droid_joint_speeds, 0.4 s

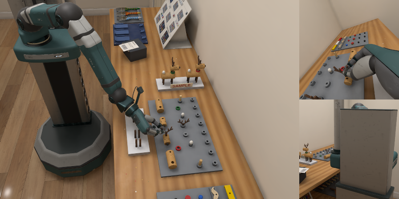R joints -45 63 85 -32 75, 571 555 900, 6 87 -48, 99 -11 -7, 0, tips 15 41 124, 17 54 124, 7 45 63. Torso joints 673. Base. Camera 1190 408 1707, -70 10 -71, 12 99 2

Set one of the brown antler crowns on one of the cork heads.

[-0.01, 0.05, -0.03, -0.01, -0.01, 1.00, 0.000, 0.000, 0.000, 0.000, 0.000, 0.000, 0.000, 0.000, 0.000, 0.000, 0.000, 0.000, 0.000]
